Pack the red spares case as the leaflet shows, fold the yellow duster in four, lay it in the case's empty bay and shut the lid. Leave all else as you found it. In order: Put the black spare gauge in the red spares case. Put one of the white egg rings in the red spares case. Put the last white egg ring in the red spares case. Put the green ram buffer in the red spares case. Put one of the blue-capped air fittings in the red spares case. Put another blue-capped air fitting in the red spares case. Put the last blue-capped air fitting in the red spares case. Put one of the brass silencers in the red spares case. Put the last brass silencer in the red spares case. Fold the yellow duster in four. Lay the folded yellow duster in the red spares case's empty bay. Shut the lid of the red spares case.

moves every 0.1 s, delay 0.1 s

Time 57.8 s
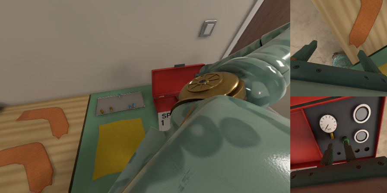C548 R578623354500600500597500524028e598510316 L384604228478597514554500584110e399558149 E443548

R447500497500513500500e487507523
R448501498500513500496e487511524
R448501498500513501500e486515525
R447501498500513501500e485519526
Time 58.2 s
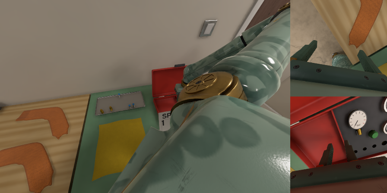C548 R556622353501600500600499506027e593511326 L384604228479597514554500584110e399558149 E443548

R447501498500513500500e486523526
R448501498500512500500
R447500499500512500500
R447501499500513500500
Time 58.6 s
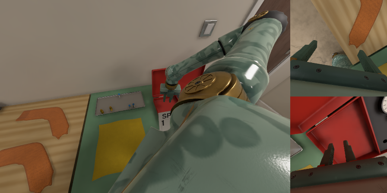C548 R534623353500600500599500488027e586521337 L384604228478597514554500584110e399558149 E443548

R446501499500513500500
R447501498500513501500
R448501498501513501500
R447502497501513500500
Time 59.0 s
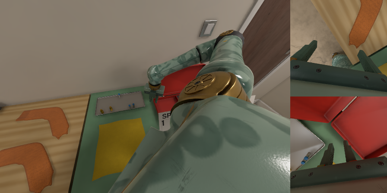C548 R511623352500600499595499469027e575535347 L384604228479597514554500584110e399558149 E443548

R447502498500512500500
R448502498500512500500
R458502498501510500500
R469502497501508501500
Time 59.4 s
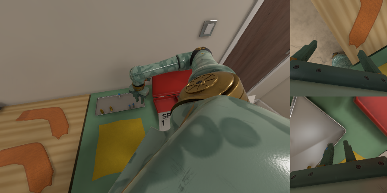C548 R489624351500600499588499452027e559552353 L384604228479597514554500584110e399558149 E443548

R483501498
hold
hold
R501499500500500500500
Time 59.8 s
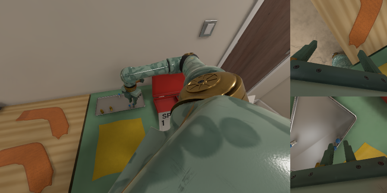C548 R480625351500600499584500446027e551557354 L384604228479597514554500584110e399558149 E443548

hold
hold
R501509502
R501518503
R501519502
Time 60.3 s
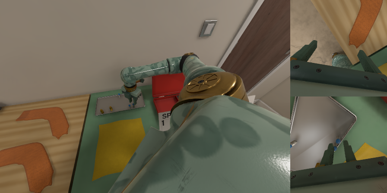C548 R480626351500600499584500446027e551557354 L384604228479597514554500584110e399558149 E443548

R501515501e498502500
R501508500
R500502500
hold
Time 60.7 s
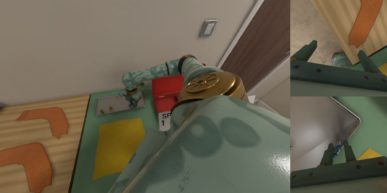C548 R480632352500600499584500446027e550559354 L384604228479597514554500584110e399558149 E443548

R501500499500500500473
hold
hold
hold
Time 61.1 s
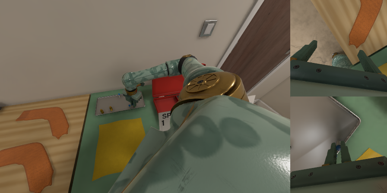C548 R480633351500600499584500446012e550559354 L384604228479597514554500584110e399558149 E443548

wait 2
R500485500
R502471500
R511465501500501500500
R523469501500502500500
